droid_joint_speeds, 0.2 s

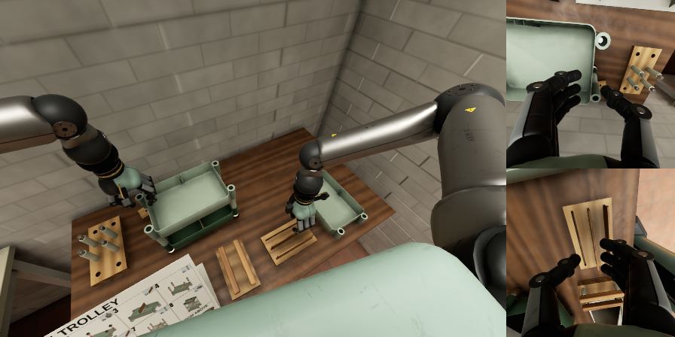R joints 90 51 -124 121 -62 -14 -31, 359 -256 151, -8 0 -100, -99 -12 8, 30, tips 0 -25 144, 23 22 147, 0 23 147, -23 23 146. L joints 108 43 -115 111 -73 6 81, 499 225 307, 2 0 -100, -25 97 0, 30, tips 0 24 145, 23 -22 146, 0 -23 146, -23 -23 146. Torso joints 809. Base. Camera 127 -22 829, 59 -17 -79, -28 -96 0

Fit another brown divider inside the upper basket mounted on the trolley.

[-0.33, 0.07, -0.10, -0.27, 0.29, -0.20, -0.69, 0.76, 0.000, 0.000, 0.000, 0.000, 0.000, 0.000, 0.000, 0.000, 0.000, 0.000, 0.000, 0.000, 0.00, 0.00, 0.00, 0.00, 0.00, 0.00, 0.00, 0.76, 0.000, 0.000, 0.000, 0.000, 0.000, 0.000, 0.000, 0.000, 0.000, 0.000, 0.000, 0.000, -0.001, 0.000, 0.000, 0.00]
